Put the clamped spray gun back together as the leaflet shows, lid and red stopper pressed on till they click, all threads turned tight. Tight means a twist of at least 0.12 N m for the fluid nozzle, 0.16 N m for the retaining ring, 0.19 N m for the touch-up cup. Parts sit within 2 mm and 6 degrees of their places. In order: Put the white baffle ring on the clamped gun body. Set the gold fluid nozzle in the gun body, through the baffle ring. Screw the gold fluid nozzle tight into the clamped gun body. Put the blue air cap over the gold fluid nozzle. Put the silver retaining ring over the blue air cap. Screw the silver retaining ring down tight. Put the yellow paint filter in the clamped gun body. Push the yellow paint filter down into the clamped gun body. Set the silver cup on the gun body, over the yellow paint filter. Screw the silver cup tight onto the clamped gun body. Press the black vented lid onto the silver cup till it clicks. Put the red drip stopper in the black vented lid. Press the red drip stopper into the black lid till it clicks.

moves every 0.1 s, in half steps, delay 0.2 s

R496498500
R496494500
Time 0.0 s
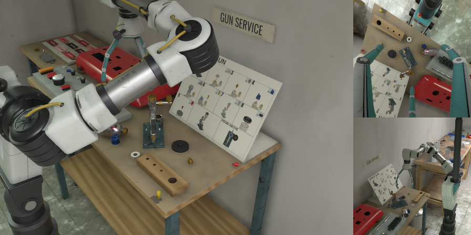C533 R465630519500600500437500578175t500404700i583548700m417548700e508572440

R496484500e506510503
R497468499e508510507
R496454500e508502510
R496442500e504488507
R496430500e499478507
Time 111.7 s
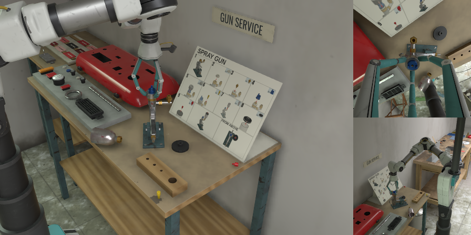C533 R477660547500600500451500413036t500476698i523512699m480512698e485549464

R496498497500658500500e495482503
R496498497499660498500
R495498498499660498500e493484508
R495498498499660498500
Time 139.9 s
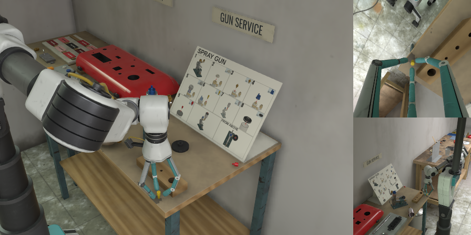C533 R487694451500600500569500573026t500480699i516509699m483510699e460576376

Rt500501500i499500500m501500500
Rt500502499i497498499m502499499
Rt500506499i494496498m506496498
Rt500503501i497498501m502498501
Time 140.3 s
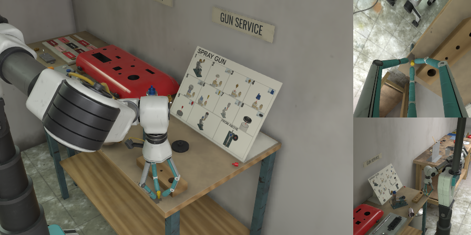C533 R487694451500600500569500573021t500481699i513508699m485509699e460576376

Rm501499502
Rt500502501i499500502m501500502
Rt500505500i497498500m504498500
Rt500505500m505497500
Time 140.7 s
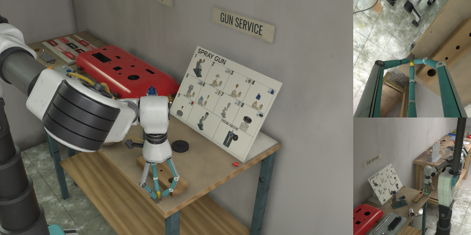C533 R487694451500600500569500573015t500485700i510506699m487507700e460576376

Rt500501499m502499499
Rt500504498i493496497m507496497
Rt500508497i488493495m511493495
Rt500510496i486493494m513492494
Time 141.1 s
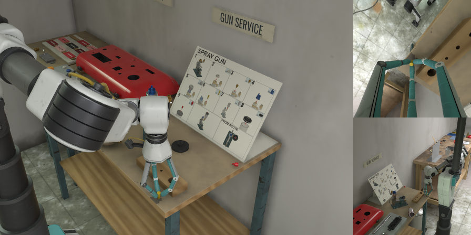C533 R487694451500600500569500573009t500488699i508505700m490506700e460576376

hold
R498482508500496500500i488493495
R498456522500490500500t500509497
R500430550500472500500
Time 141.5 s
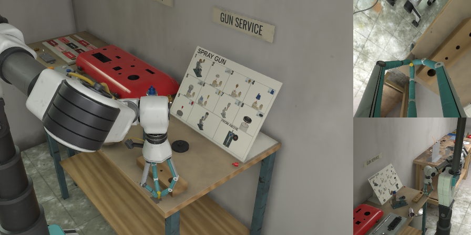C533 R487694451500600500569500573006t500489698i506504699m491505699e460576376

R502414586500450500500
R504412619498428501500
R508416642498410501500
R507424654498398501500
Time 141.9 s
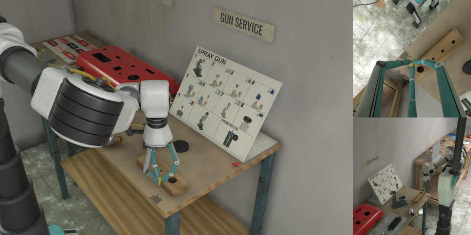C533 R487684460501600500555500583006t500489698i507504699m491505699e462575378

R507432661500390500500
R507436661500384500500
R508436663500382500500
R508438663500382500500e554462644
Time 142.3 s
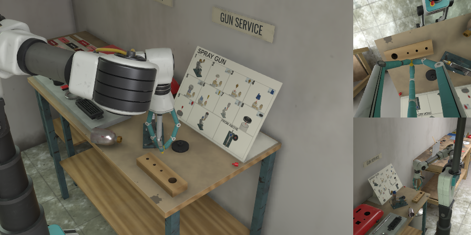C533 R489672484500600500502500600006t500489698i507504699m491505699e476571396

R507438661501382502500e543458643
R507438661500386500500
R507440661500394500500
R507444661502406499500
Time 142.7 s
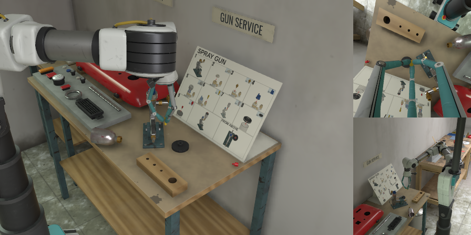C533 R491663511500600499440500580006t500489698i507504699m491505699e486566420

R506456659502422499500
R504476639502442499500
R501500605e494502601
R499514564e495508562
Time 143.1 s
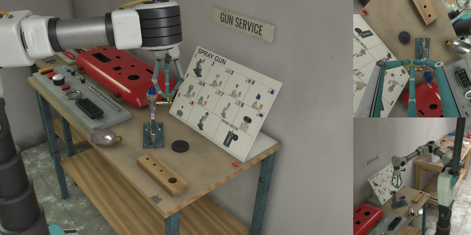C533 R493654537500600500408500540006t500489698i507504699m491505699e488561445

R499512530
hold
R499500503500500500500
hold
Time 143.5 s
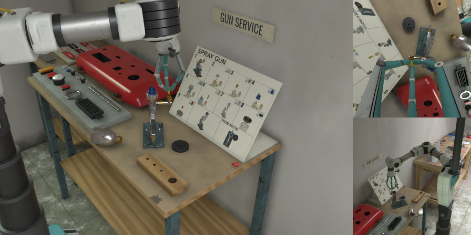C533 R493656548500600500405501531006t500489698i507504699m491505699e488562458

Rt500508498m512491495
hold
R496498497
R495500496504500495500
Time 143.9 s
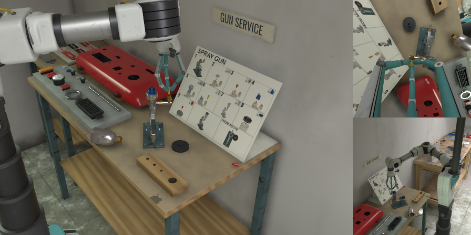C533 R493656548500600499405500531006t500489699i506503699m491505699e488562459

R493502495507500492500
R494504497
R495506498
R496508500501500497500
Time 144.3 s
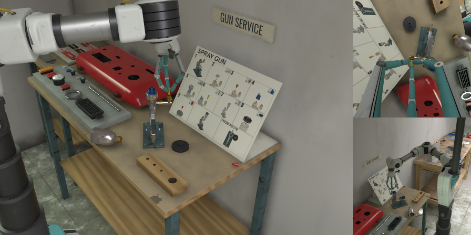C533 R493657547503600502405502531006t500489699i506503699m491504699e488562457

R496510500
R496508500
R496508500
hold
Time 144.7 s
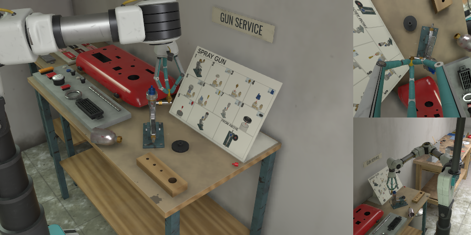C533 R493658547504600502405503531006t500489699i506503699m491504699e488563456

hold
hold
hold
Rt500507497i491495496m509494496
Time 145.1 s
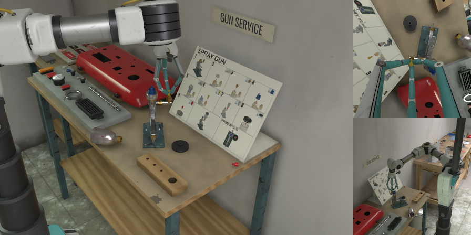C533 R493659547504600503405503531006t500489699i506503699m491504699e488563457

Rt500502499i497498499m503498499
Rt500499500i501500500m499500500
Rt500499500i501501500m499501500
Rt500498500i502501500m499501500
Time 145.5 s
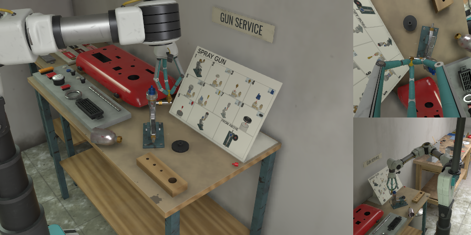C533 R493659547504600503405503531008t500488699i507504699m490505699e488563457

Rt500498500i502501500m498501500
Rt500496500i503502500m497502500
Rt500498500i504503500
Rt500499500i505503500m498502500
Rt500499500
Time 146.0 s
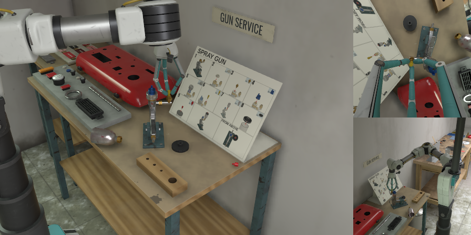C533 R493659547504600502405503531014t500485699i509505699m487506699e488563457

hold
hold
Ri501501500
hold
Rt500500501
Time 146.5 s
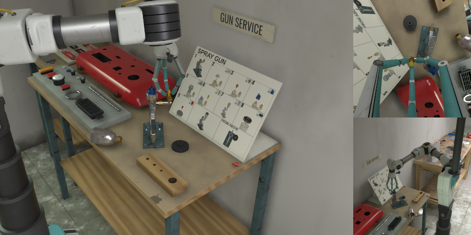C533 R493659547504600503405503531022t500483699i515509699m485508699e488563457

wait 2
R496480505499536503500t500494500i506503500m494504500
R497462511500572504500t500493500e497482511
R494452522500606504500m495503500e495478523
R491460530498620505500e493480536
R489482534498612505500e494496538
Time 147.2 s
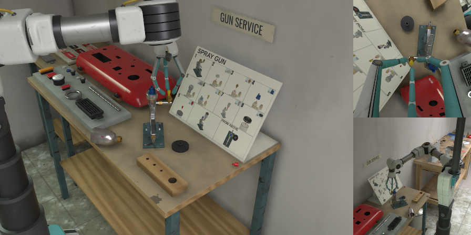C533 R493657548503600502410502544032t500477700i520511699m481511699e488563457

R491502533498594505500e494506535
R491516521499560503500e497512527
R494520510
R496518502500512500500
